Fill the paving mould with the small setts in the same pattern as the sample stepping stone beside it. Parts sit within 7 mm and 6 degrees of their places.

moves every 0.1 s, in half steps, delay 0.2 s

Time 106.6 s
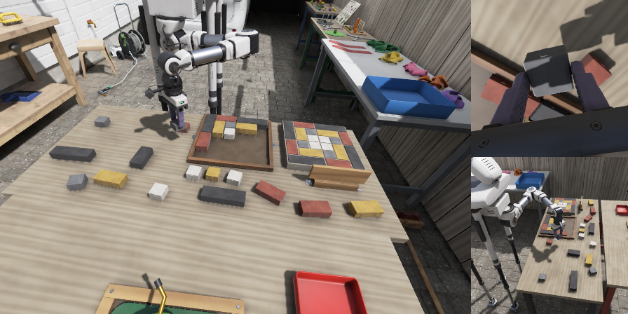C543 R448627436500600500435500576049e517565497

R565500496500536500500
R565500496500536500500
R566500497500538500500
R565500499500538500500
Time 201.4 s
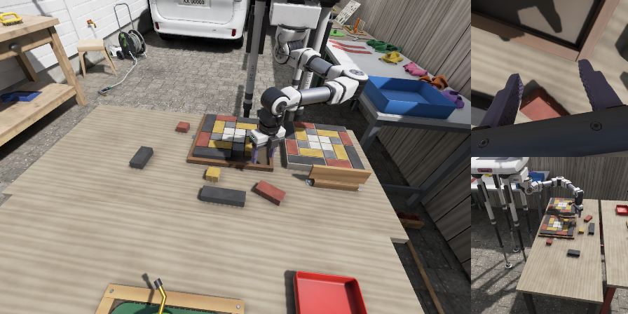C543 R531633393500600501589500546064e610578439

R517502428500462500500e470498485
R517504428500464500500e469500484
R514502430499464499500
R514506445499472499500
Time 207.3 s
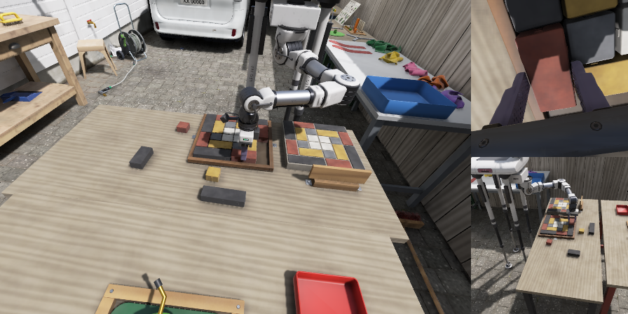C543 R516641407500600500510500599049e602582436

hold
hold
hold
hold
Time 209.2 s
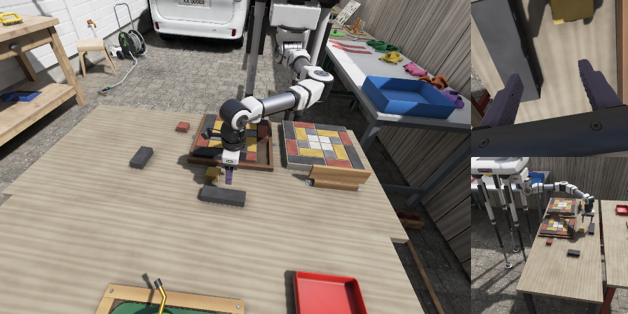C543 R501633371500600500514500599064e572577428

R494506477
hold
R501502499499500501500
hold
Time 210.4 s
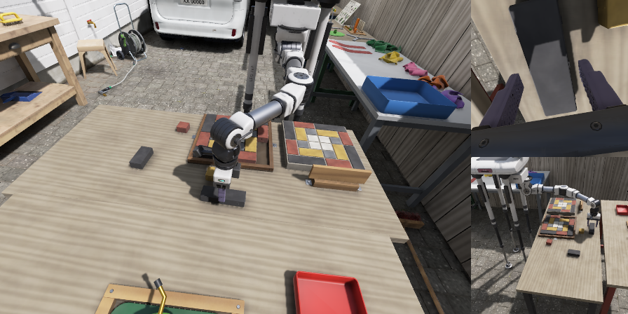C543 R497641361500600500515500599064e559580428

hold
hold
hold
R500500500500500500460
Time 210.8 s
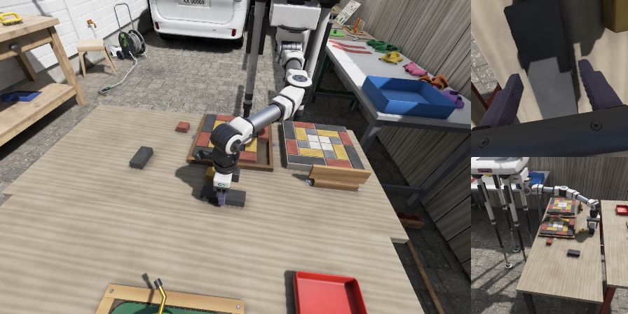C543 R497644361500600500515500599064e558582428

R500500500500500500460
R500500500500500500460
hold
R500500500500500500460
R500500500500500500490
R500492500500500500490
R500478500500500500490
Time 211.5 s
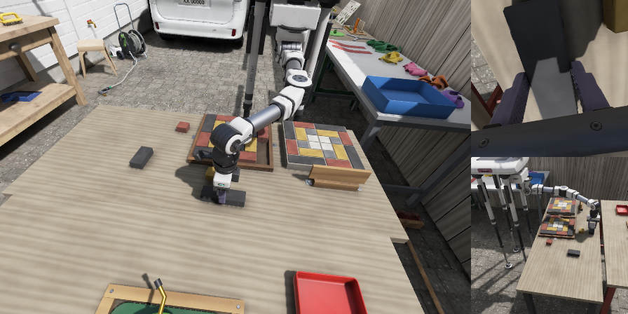C543 R497644361500600500515500599049e558582428

R503454503500504500500
R509432511500510500500
R517426525500518500500
R528440540500530500500
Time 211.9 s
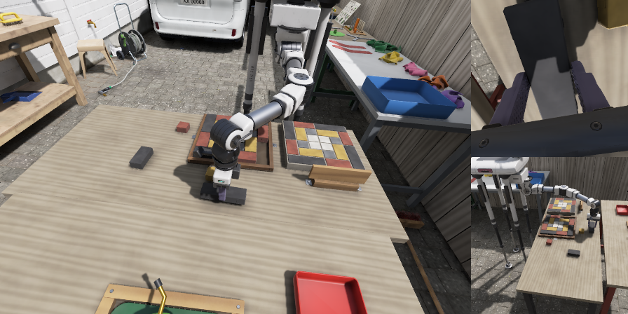C543 R497639361500600500516500599049e559580428

R533458549500538500500
R536474552500540500500e574498504
R536482552500540500500e572502508
R536490552501540501500
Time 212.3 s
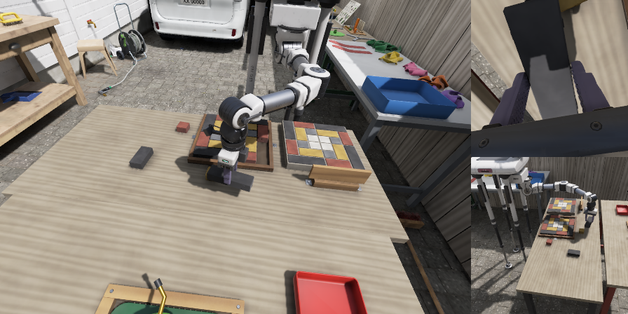C543 R503629369500600500537500593049e571574428

R536492552501540501500
R535498553500540500500
R535496553500540500500
R535496553500540500500
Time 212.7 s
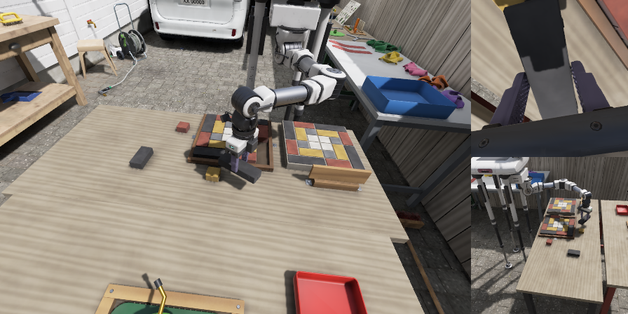C543 R511627380500600500561500579049e585575430

R536496552500540500500
R536496552500540500500
R536496552500540500500
R535496553500540500500
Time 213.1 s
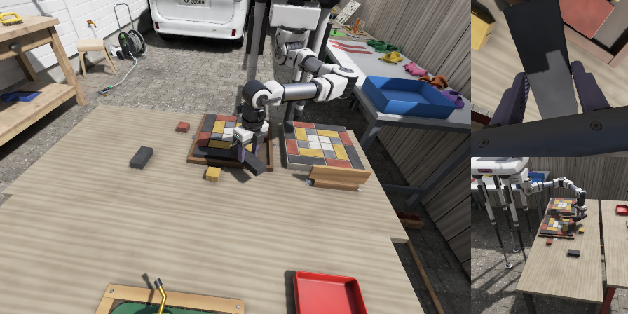C543 R518627390500600499581500559049e597575433

R534498552500540500500
R535498550501540501500
R536500552500540500500
R536502552500540500500
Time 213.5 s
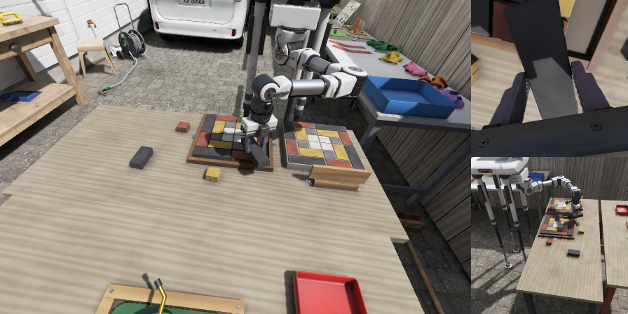C543 R524627399500600499593500537049e607575438

R536506552501540499500
R535510550501540499500
R529516545500534500500
R522522532500524500500
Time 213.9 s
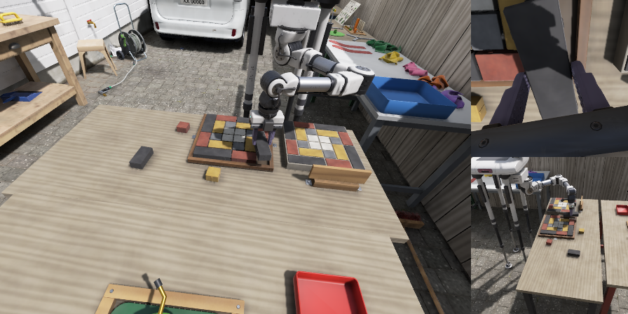C543 R533629411500600500600500505049e617576443

R513518518500514500500
R504508507
hold
hold
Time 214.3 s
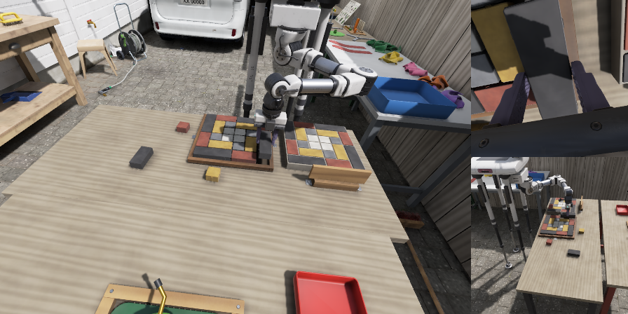C543 R537633417500600500599500489049e622579448

hold
R501504501
R501514501
R501524501
R500526500
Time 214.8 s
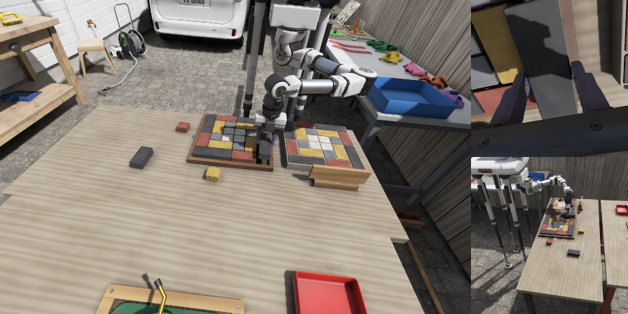C543 R537634417500600500599500489049e623579448

R499520504
R496512507
R493508507
R494510506
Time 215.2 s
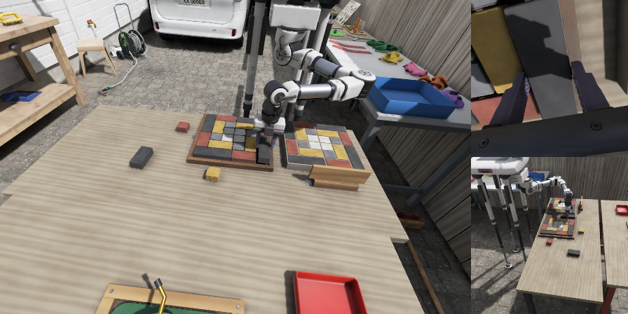C543 R537639417500600500599500490049e623582448

R497508503e496512499
R499508501501500501515
hold
hold
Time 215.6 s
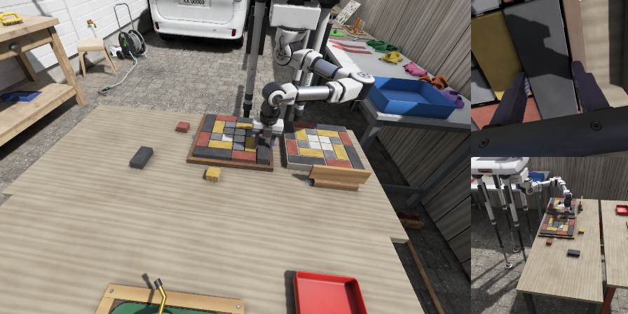C543 R536641418500600500599500490049e622583448

hold
hold
hold
hold
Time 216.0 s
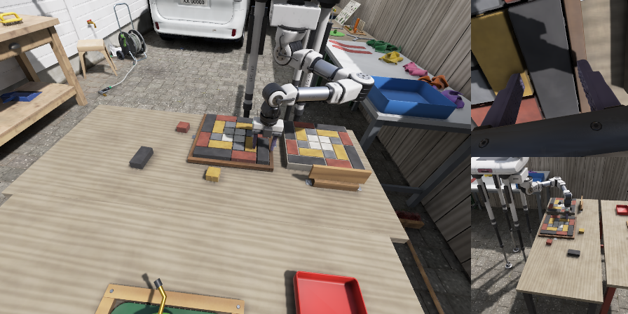C543 R536641418500600500599501490061e622584448

hold
R500488500
R500474500500500500540
R501452501500500500540
R501436501500500500540
R501416504500500500540
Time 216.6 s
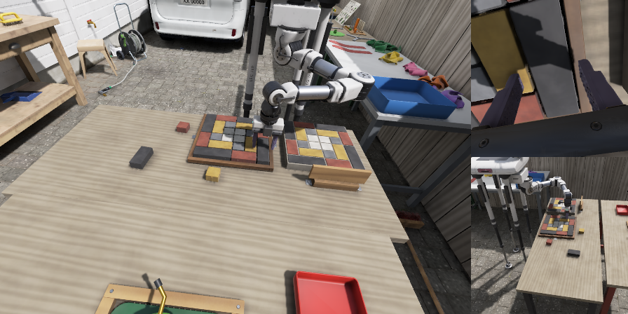C543 R536639418499600500599501490064e622583448

R504406510500500500528
R509404522
R512408537e510436515
R515416551e516422527
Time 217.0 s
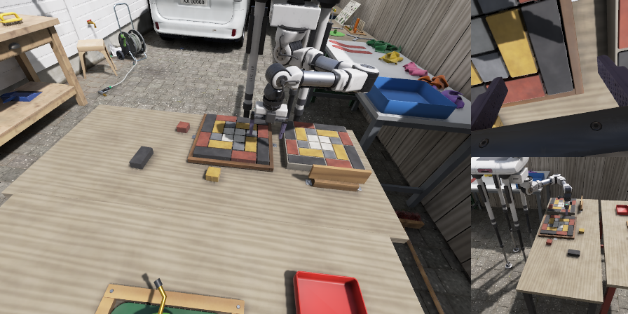C543 R536623419499600500599501490104e623574448

R518426562501500499500
R521442567
R520456566
R515474551
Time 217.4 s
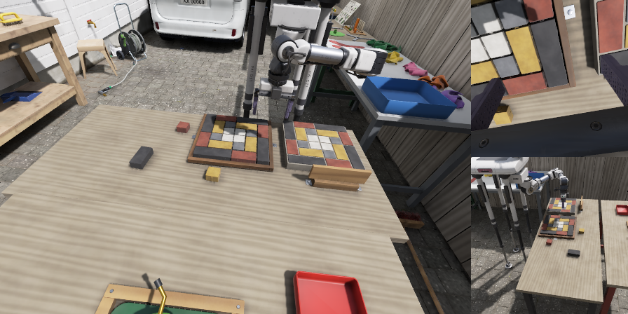C543 R539606429500600500599500490110e626561453

R511486535
R505494518
hold
hold
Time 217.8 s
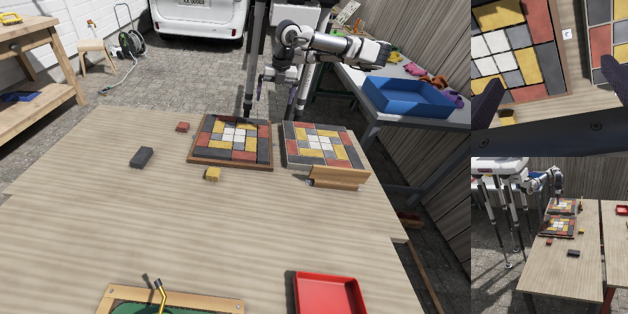C543 R542599439500600500599500490110e630558457

hold
hold
hold
hold
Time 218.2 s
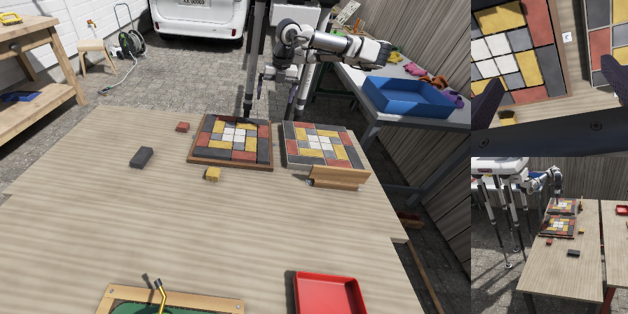C543 R542599440500600500599500490110e630558458

hold
hold
hold
hold
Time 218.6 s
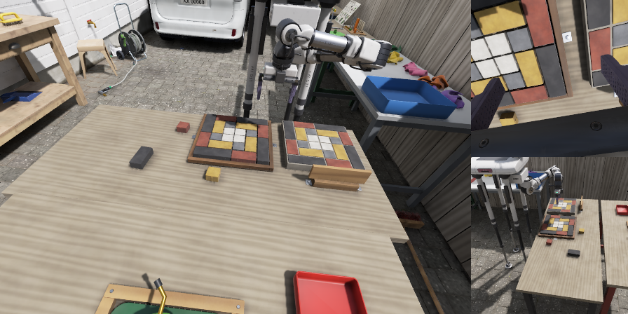C543 R542599440500600501599500490110e630558458

done
